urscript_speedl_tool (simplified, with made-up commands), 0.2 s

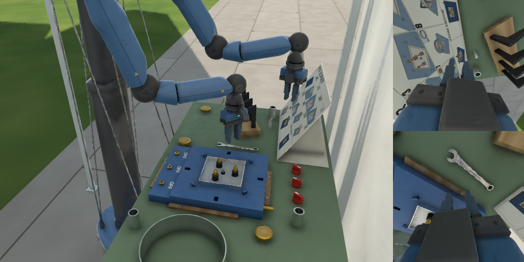R 131 686 1075, -1 100 -1, 86 1 51, 32. L 375 581 1212, 0 100 -1, -80 0 61, 21. Base. Camera 768, -1 52 85, 100 1 0

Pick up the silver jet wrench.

right: speedl(in_tool([-0.013, 0.190, 0.085, 0.00, 0.01, -1.90]), a=5)
right: rq_move(168)
left: speedl(in_tool([-0.171, -0.006, 0.007, -0.01, -0.02, -0.76]), a=5)
left: rq_move(198)
set_base([0.000, 0.000, 0.00])
